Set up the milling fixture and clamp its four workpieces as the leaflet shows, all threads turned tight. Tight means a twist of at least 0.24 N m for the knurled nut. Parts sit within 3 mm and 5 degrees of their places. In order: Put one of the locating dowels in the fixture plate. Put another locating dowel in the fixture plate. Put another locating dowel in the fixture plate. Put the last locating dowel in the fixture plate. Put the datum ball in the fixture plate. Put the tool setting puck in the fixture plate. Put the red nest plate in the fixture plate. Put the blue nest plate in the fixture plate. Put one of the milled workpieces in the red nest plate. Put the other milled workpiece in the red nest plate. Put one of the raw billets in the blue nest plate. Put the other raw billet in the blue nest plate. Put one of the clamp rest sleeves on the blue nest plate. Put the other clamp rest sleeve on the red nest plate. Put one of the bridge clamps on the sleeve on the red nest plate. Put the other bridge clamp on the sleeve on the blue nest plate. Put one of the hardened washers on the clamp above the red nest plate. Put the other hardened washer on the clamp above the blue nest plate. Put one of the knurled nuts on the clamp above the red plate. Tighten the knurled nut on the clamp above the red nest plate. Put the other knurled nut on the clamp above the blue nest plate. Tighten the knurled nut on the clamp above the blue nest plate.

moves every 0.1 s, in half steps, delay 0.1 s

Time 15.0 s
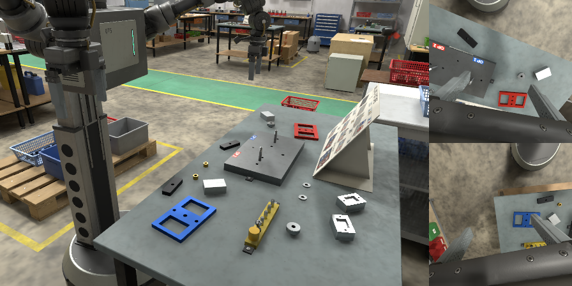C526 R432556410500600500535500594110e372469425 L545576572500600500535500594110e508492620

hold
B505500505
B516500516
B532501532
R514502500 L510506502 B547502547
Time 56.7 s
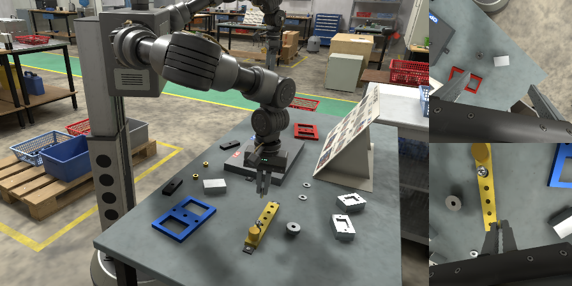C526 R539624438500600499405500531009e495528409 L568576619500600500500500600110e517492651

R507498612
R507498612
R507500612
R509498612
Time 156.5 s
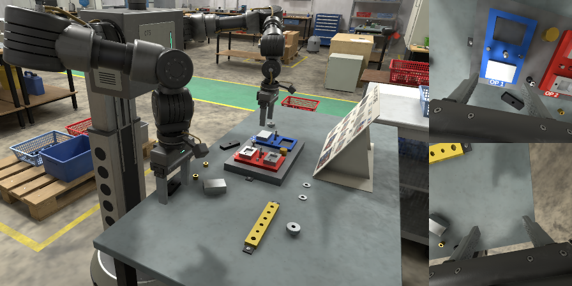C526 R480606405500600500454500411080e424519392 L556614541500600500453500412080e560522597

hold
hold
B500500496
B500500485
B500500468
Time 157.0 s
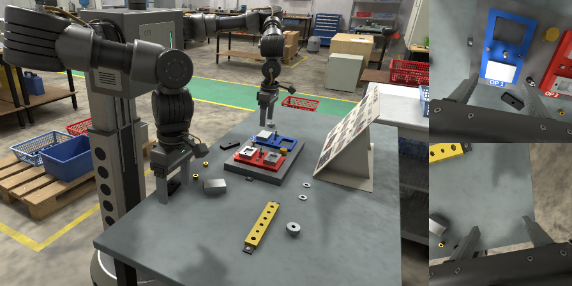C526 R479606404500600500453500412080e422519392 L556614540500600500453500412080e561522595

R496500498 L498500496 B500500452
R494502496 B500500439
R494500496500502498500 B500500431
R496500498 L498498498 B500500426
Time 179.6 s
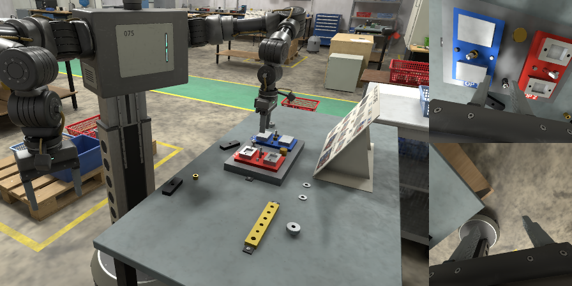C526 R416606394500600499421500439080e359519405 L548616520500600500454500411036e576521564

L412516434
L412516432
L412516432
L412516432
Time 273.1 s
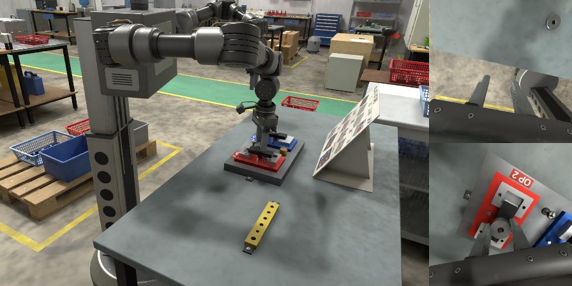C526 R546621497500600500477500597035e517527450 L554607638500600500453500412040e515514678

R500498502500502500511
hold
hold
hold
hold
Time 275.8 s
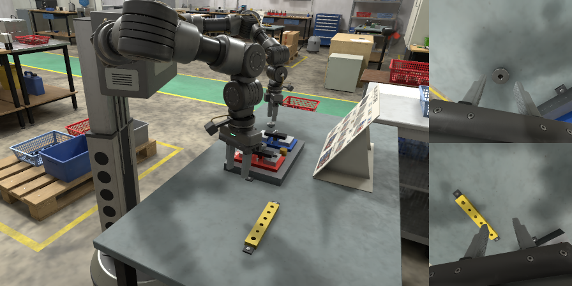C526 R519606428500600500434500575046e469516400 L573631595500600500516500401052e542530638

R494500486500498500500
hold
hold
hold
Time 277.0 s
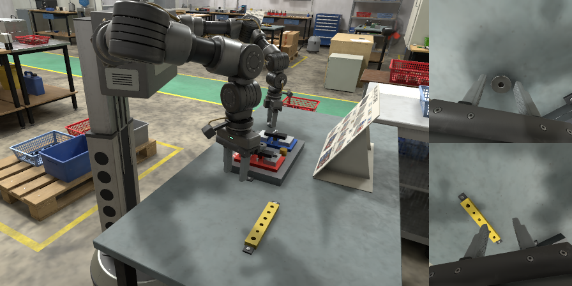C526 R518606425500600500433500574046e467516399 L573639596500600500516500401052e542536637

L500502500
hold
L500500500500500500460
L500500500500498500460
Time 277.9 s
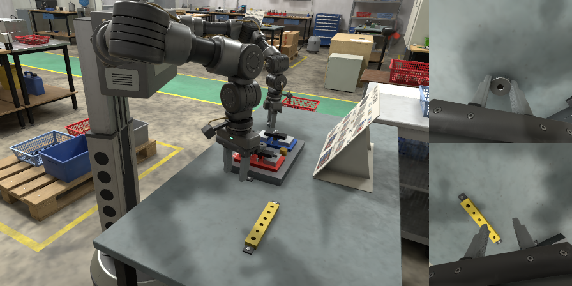C526 R518606425500600500433500574046e467516399 L573640596500600500517500401035e542537637

hold
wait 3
L500488500
L500472498
L498448488500496500500
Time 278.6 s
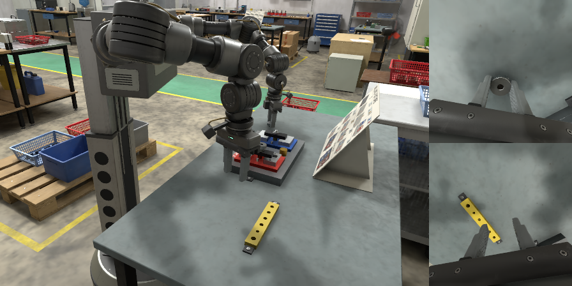C526 R518606425500600500433500574046e467516399 L573638596500600500517500401035e542535637

L494434470500490500500
L492436440500482500500
L490452414500474502500e512472438
Re504492504 L488464398502468502500
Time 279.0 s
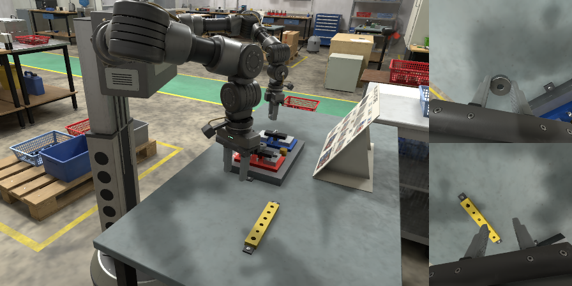C526 R517606425500600500433500574046e467516399 L572626585500600499528499404035e543529631

L489468392502466500500
L486468394500466500500
L486470396498466500500
L488470396498466500500e498484408
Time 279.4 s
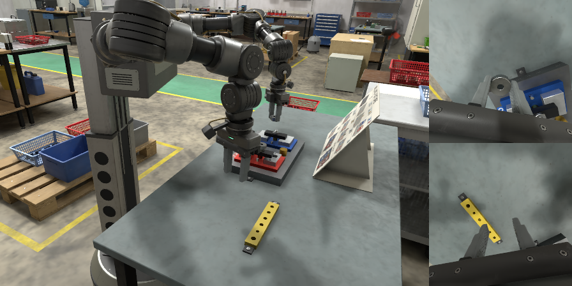C526 R518606425500600500433500574046e467515399 L569620563500600500550500414035e545527614

L486472398500468500500e494480406
L488474404500472500500e490484408
L490478416500474500500
L492488434500478500500
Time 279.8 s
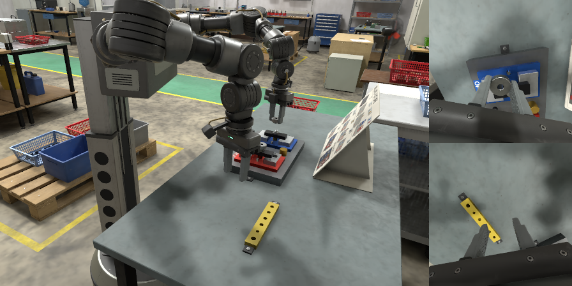C526 R518606425500600500433500574046e467515399 L567615544500600500567500426035e544524596

L494496448500484498500
L496508468500490498500
L498512484500492500500
L498510496498474500500e500506496
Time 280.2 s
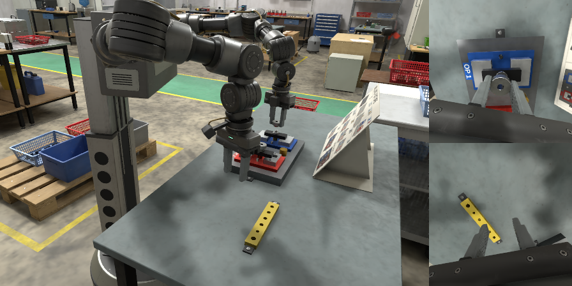C526 R518606425500600500433500574046e467515399 L566616536500600500574500432035e542526588

L500504500498454500500e500498500
L500500502500442500500
L500498500500444500500
R500498500 L500498500500464500500
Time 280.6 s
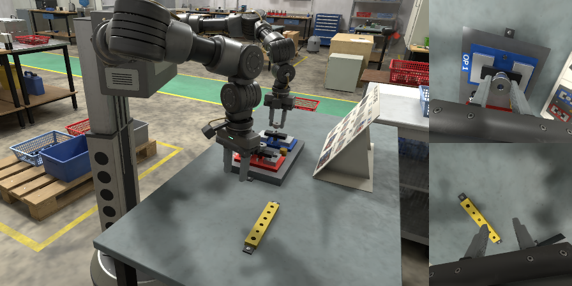C526 R518606425500600500433500574046e467515399 L566616536500600500591500458035e542526588

L500500500500486500500
hold
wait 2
L500500500
L500504498
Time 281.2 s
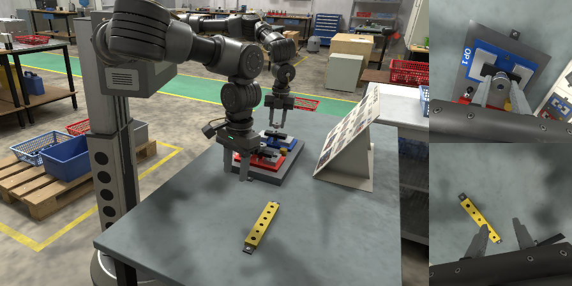C526 R518606425500600500433500574046e467515399 L566616536500600500595500468035e542527588

L500506498
hold
L500506500
L500508500
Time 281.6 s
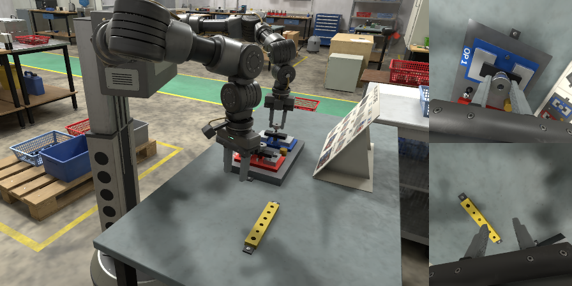C526 R518606425500600500433500574046e467515399 L566617536500600500595500468035e542528588

L500512502
L500510500
L500506500
hold
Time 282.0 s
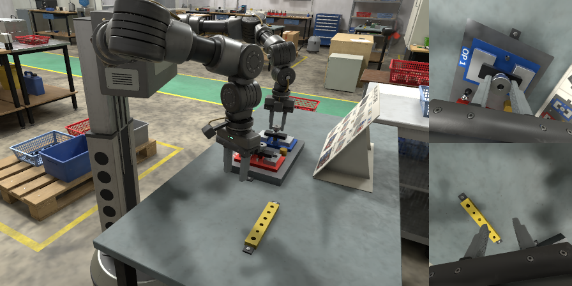C526 R518606425500600500433500574046e467515399 L566619536500600500595500468035e542529588

hold
L498502500500544500500
L498502500500588500500e496476492
L498502500500612500500
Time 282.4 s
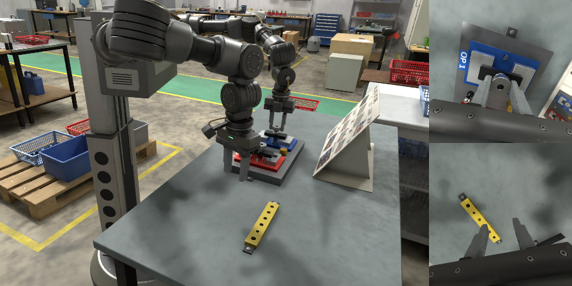C526 R518606425500600500433500574046e467515399 L566619536500600500582500442035e542527587

L498502500500612500500
L498502502500614500500
L498502502500614500500
L498502502500616500500
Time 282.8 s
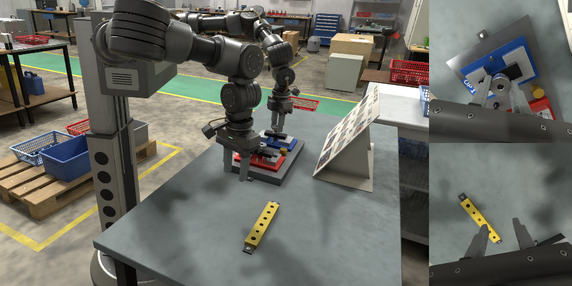C526 R518606425500600500433500574046e467515399 L566619535500600500517500401035e541522585

L498502502500614500500
L498502502500614500500e496490492
L498502502500614500500e498496496
L498502502500614500500e500500500
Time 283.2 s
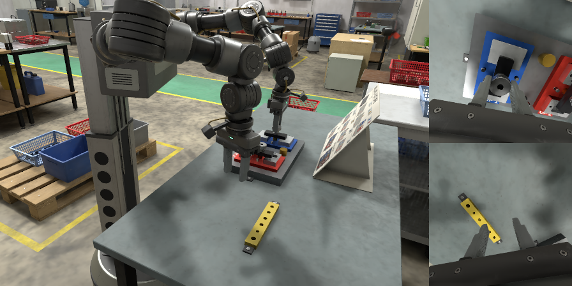C526 R518606425500600500433500574046e467515399 L566619535500600500441500419035e540519584

L498502502500614500500e500502498
L498502502500612500500e500500500
L498502502500614500500e500500500
L498502502500614500500e502504504
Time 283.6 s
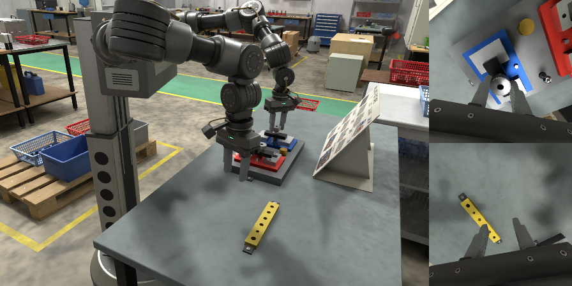C526 R518606425500600500433500574046e467515399 L566619535500600500401500486035e540519583

L498502502500612500500e502504504
L498502502500614500500e500500500
L498502502500614500500e500500500
L498502502500612500500
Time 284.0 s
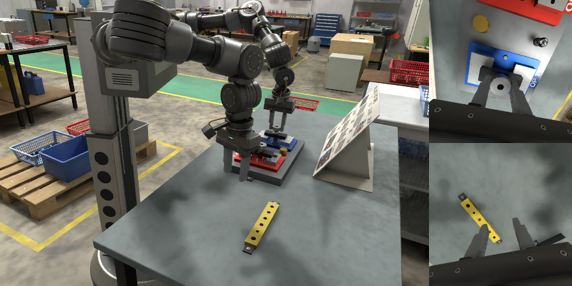C526 R518606425500600500433500574046e467515399 L566620535500600500420500560035e540519583

L498502502500606500500
L498502502500570500500
L498502502500530500500
hold
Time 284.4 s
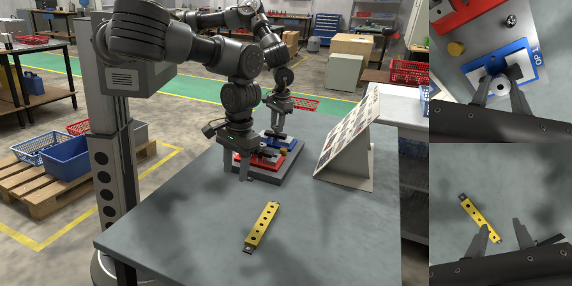C526 R518606425500600500433500574046e467515399 L566620535500600500460500591035e539516582

hold
L498502502500500500511
hold
hold
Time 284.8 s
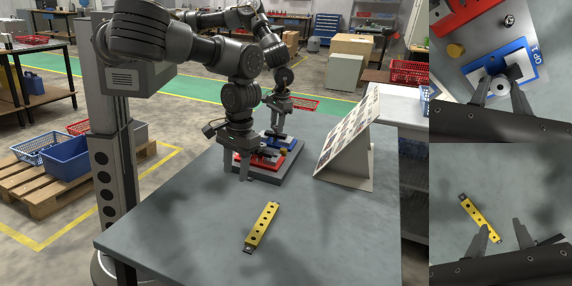C526 R518606425500600500433500574046e467515399 L566620536500600500460500592046e539516582

hold
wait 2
L502500500500492500500
L502500500500456500500
L500500500500416500500
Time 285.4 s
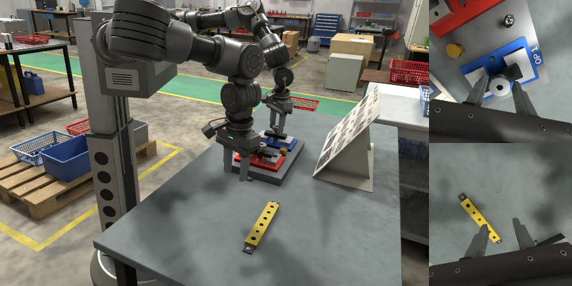C526 R518606425500600500433500574046e467515399 L566620536500600500456500590046e539517582

L500500500500392500500
L500500502500388500500
L500500502500390500500
L498500500500390500500
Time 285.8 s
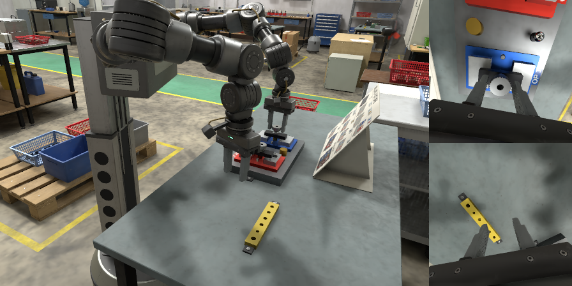C526 R518606425500600500433500574046e467515399 L566620536500600500407500537046e541523585

L500498500500390500500
L500500500500388500500
L500500500500388500500
L498500500500390500500e502514504
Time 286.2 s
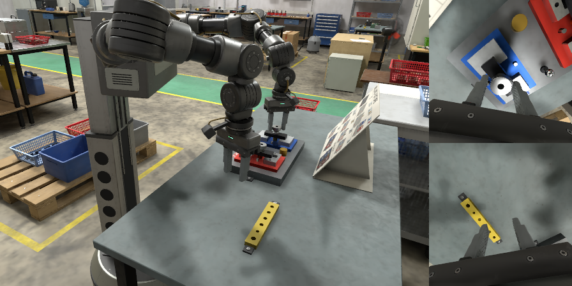C526 R518606425500600500433500574046e467515399 L566620536500600500408500461046e542528587

L500498502500388500500e500508502
L500498500500388500500e500500500
L500500500500388500500e500500500
L500500500500388500500e500502500
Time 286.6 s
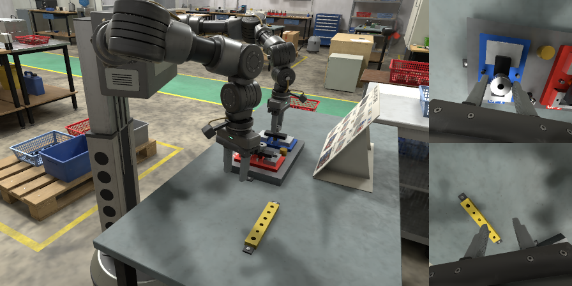C526 R518606425500600500433500574046e467515399 L566620536500600499462499407046e542529588

L500502502500388500500e498502498
L500498502500388500500e498498498
L500498500500388500500e500496500
L498500500500390500500e500496500
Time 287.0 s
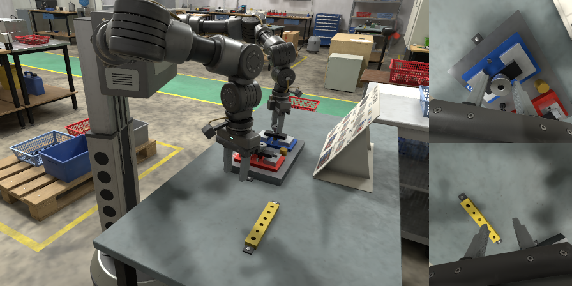C526 R518606425500600500433500574046e467515399 L566620536500600500539500408046e542529588

L500500500500388500500
L500500500500390502500e500502498
L500500502500388502500e500502500
L500498500500388500500e500496500
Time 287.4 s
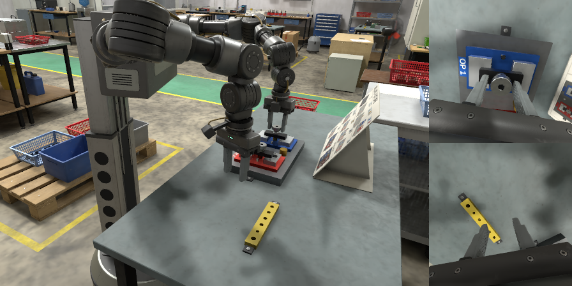C526 R518606425500600500433500574046e467515399 L566620536500600500592500462046e542529588

L498500502500388500500e500498502
L500498500500390500500e500498500
L500500500500390500500e500498500
L500500500500388500500e498494496
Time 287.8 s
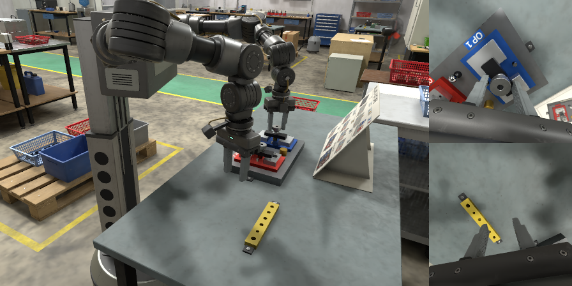C526 R518606425500600500433500574046e467515399 L566620536500600500592500538046e542529588

L500500500500388500500
L498498500500396502500e502510502
L500500502500432502500
hold
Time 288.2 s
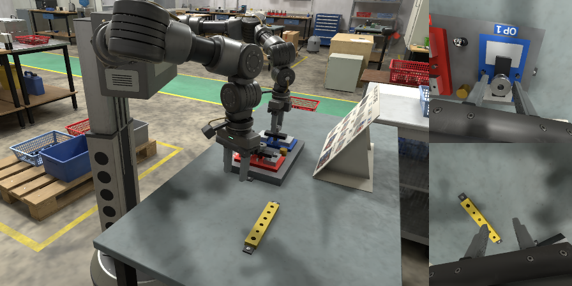C526 R518606425500600500433500574046e467515399 L566619536500600500542500591046e542530588

hold
L498500500500500498460
L498500500500500500460
L498500500500500500460
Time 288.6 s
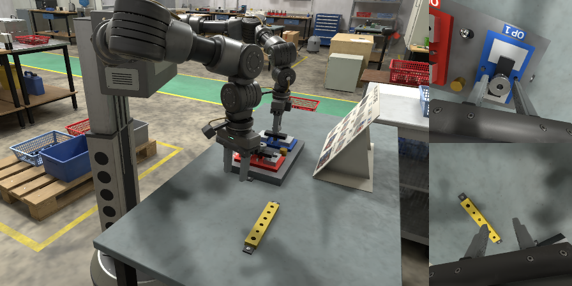C526 R518606425500600500433500574046e467515399 L566620536500600500537500593042e542530588

L500500502500500500465
L500500502500508500500
L500500502500546500500
L500500502500586500500
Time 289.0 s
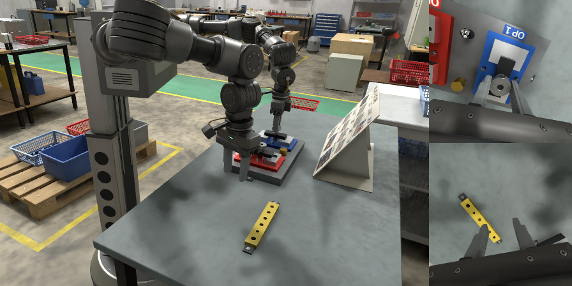C526 R518606425500600500433500574046e467515399 L566620536500600500541500591035e542530588

L500500502500610500500
L500500500500616500500e494466490
L500500500500614500500
L500500500500614500500
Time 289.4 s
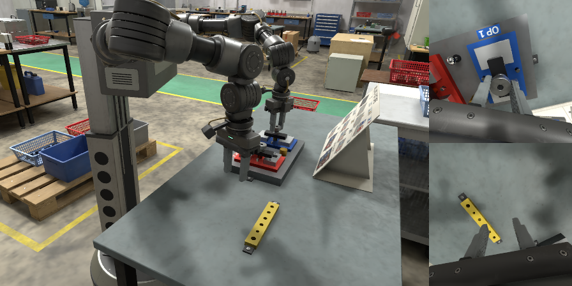C526 R518606425500600500433500574046e467515399 L566620536500600500593500538035e541524586

L500500500500614500500
L500500500500616500500
L498500500500616500500
L498500500500614500500e498492498
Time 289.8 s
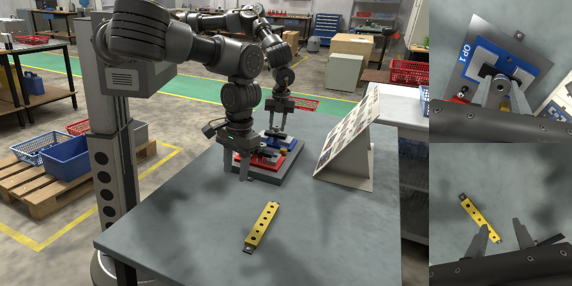C526 R518606425500600500433500574046e467515399 L567620536500600500591500460035e540519584

L498500500500614500500
L498500502500614500500e500498502
L498500502500614500500e502504506
L498500502500614500500e502504504
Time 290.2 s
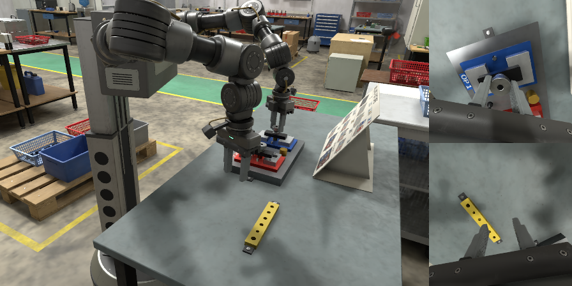C526 R518606425500600500433500574046e467515399 L567620536500600500535500406035e540519584

L498500502500616500500e502504504
L498500502500616500500e500500502
L498500502500614500500e502504506
R500498502 L498500504500614500500
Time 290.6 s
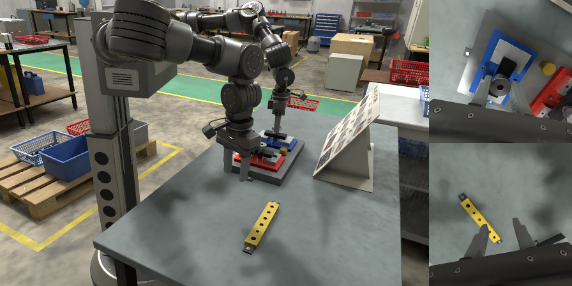C526 R518606425500600500433500574046e467515399 L567620535500600500456500410035e540519584

L498500504500614500500e500496502
L498500504500616500500e502502506
L498500504500614500500e502502506
L498500504500614500500e500498500
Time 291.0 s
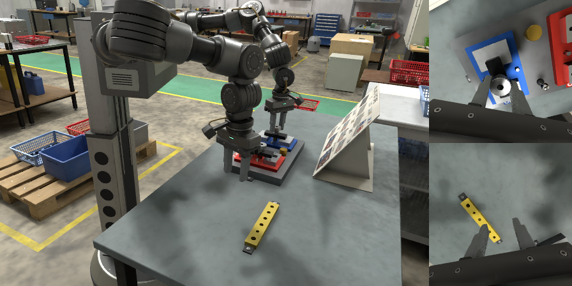C526 R518606425500600500433500574046e467515399 L566620535500600500405500469035e540519584

L498500504500616500500e500498500
L498500506500614500500e502504502
L500500506500614500500e502504504
L500500504500614500500e500498500
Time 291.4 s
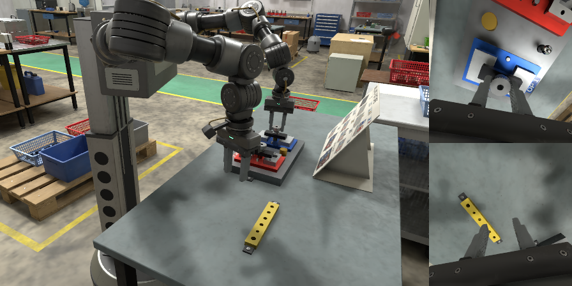C526 R518606425500600500433500574046e467515399 L566620535500600500412500547035e540519584

R498498502 L500500504500614500500
L500500504500608500500
L500500504500570500500
R500500500
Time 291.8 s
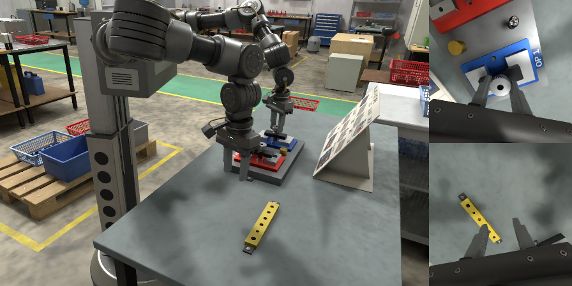C526 R518606425500600500433500574046e467515399 L566620535500600500469500595035e539516582

hold
hold
L500500502500500500511
hold
